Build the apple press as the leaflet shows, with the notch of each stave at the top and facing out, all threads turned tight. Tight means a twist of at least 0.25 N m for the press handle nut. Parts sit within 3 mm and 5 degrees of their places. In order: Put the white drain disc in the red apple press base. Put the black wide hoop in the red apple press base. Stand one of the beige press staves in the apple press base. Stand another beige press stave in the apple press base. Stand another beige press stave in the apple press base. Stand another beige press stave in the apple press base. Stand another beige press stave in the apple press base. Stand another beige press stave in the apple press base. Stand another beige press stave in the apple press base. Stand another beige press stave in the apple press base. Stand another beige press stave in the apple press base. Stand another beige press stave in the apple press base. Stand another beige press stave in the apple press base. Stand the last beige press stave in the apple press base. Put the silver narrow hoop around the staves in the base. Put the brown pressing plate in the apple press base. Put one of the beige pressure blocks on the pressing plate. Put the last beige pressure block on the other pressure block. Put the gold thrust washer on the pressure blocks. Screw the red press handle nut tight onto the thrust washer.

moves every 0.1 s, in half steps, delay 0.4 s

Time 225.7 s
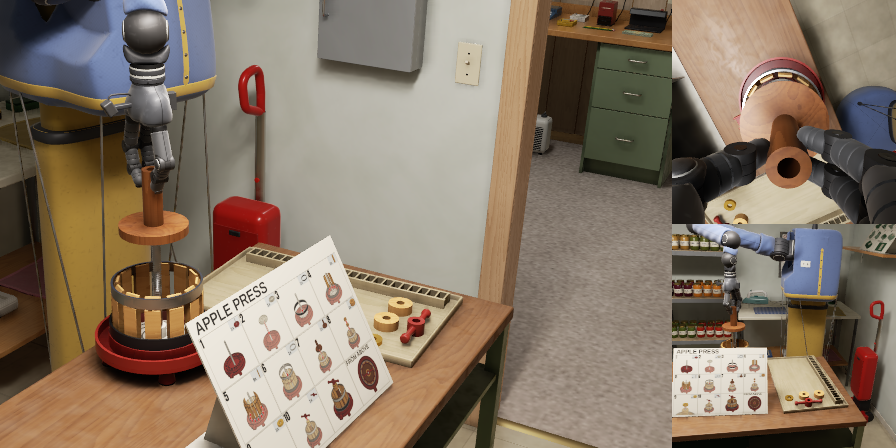C521 R423636656500600504443497582022t500478675i515521677m485525678e317528654

hold
hold
hold
hold
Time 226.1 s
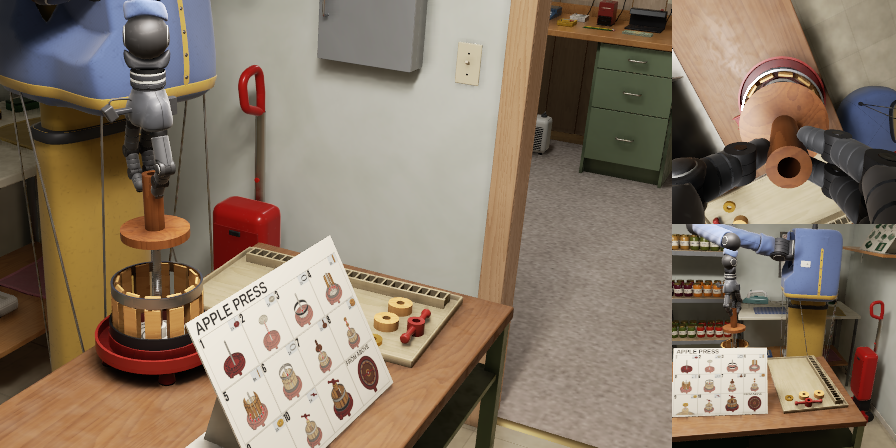C521 R423637656500600503443497582022t500478675i515521677m485525678e317529654

R499524504
R499552504
R499568504e513528492
R499568502e511524493
R499568504t500532484e509526492
R497566503e513532492
